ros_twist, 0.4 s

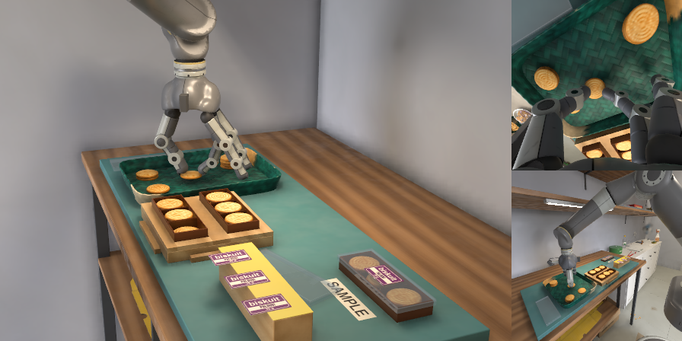R 607 269 60, 0 0 -100, 85 -52 0, 19, tips 0 -23 175, 30 101 174, 0 20 177, -30 102 173. Base. Camera 225 -897 467, 38 86 -33, 91 -40 0

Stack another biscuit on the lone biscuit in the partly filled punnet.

twist: {linear: {x: -0.070, y: -0.193, z: 0.074}, angular: {x: 0.00, y: 0.01, z: -0.20}}
gripper: {position: 0.003}
thumb: {thumb_x: 0.000, thumb_y: 0.000, thumb_z: 0.000}
index: {index_x: 0.000, index_y: 0.000, index_z: 0.000}
middle: {middle_x: 0.000, middle_y: 0.000, middle_z: 0.000}
ring: {ring_x: 0.000, ring_y: -0.006, ring_z: 0.003}
cmd_vel: {linear: {x: 0.000, y: 0.000}, angular: {z: 0.000}}
